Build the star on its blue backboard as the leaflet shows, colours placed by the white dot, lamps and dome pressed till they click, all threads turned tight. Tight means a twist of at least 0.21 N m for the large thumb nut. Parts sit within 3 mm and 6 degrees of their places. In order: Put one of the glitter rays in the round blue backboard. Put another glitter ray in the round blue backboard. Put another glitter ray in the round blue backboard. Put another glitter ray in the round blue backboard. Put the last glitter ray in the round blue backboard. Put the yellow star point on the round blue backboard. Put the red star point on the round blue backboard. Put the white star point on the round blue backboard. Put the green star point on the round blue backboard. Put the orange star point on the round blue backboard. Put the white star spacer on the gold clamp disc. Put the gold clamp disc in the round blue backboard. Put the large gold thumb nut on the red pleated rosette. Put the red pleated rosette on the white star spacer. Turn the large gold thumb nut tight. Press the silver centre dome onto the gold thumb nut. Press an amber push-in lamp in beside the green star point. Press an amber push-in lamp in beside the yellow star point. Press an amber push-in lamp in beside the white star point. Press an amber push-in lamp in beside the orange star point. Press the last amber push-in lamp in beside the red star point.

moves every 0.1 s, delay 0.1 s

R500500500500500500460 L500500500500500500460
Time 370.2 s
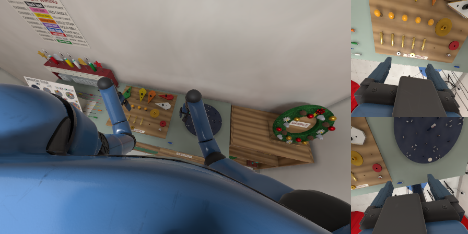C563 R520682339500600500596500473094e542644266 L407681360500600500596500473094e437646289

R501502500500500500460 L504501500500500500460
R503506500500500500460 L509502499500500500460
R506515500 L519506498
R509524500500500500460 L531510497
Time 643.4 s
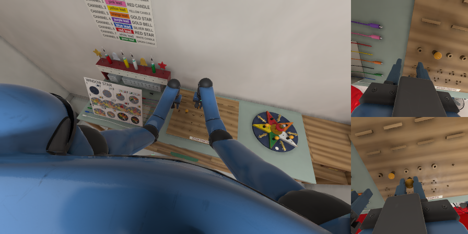C563 R540688367499600500596501474022e547632287 L497697371500600500596500473043e465642298

R527461506 L538509497
R525464505500500499500 L543510497
R522469504 L541509497
R515478503 L531506497
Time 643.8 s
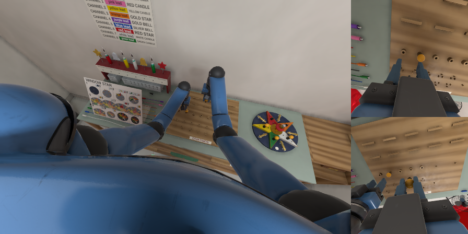C563 R551672369500600500596500474022e552629290 L513701370500600500596500473043e471639301

R508486502 L519504498
R503493501 L508501499
hold
hold
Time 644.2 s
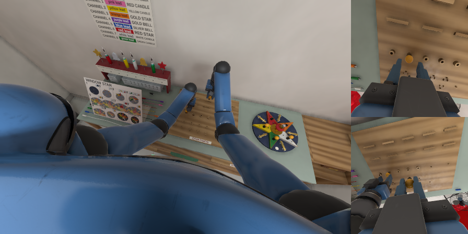C563 R555667370500600500596500474022e553627293 L520702369500600500596500473043e476636303

hold
L500500500
hold
hold
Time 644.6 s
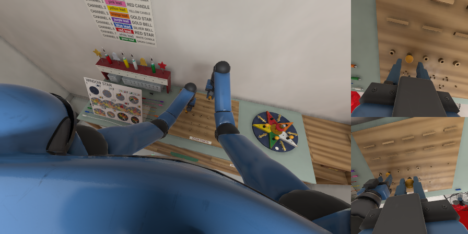C563 R555667370500600500596500474022e553627293 L520702369500600500596500473043e476636303

hold
L500504500
L500509501
L500515501
L500519501
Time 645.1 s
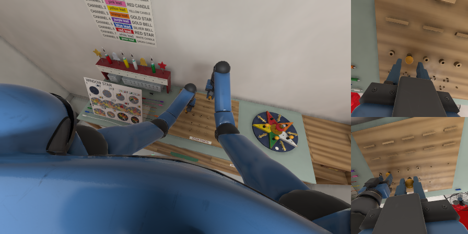C563 R555667370500600500596500474022e554627293 L520705370500600500596500473043e477635304

L500516500
L499511500
hold
hold
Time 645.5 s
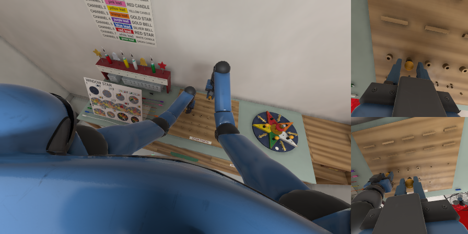C563 R555667370500600500596500473022e553627293 L520712370500600500596500473043e477635304

L500500499500500501460
L500500499500500501460
L501499500500500500460
hold
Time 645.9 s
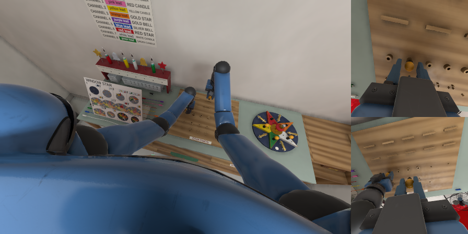C563 R555667370500600500596500473022e554627293 L520712370499600500596501473043e478635305

L500500500
L499500500500500500472
hold
hold
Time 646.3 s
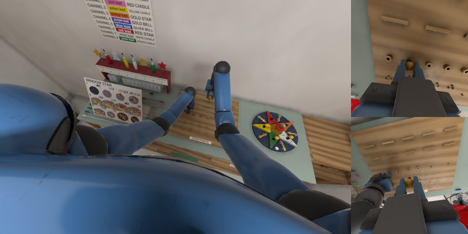C563 R555667370500600500596500473022e554627293 L520712370500600500596500473023e478634305

hold
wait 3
L500494500
R500500499 L500487500
R497500494 L500478500
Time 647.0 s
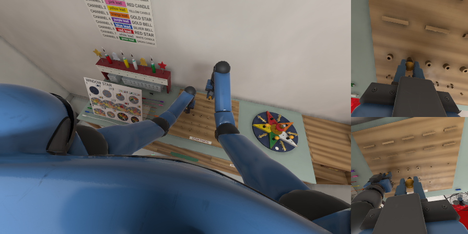C563 R555667370500600500596500474022e554627293 L520710370500600500596500473023e477635304

R494499489 L499471499
R492499486501500500500 L496465495
R490499484503500500500 L491461492
R486499478506501500500 L486459489500500500500
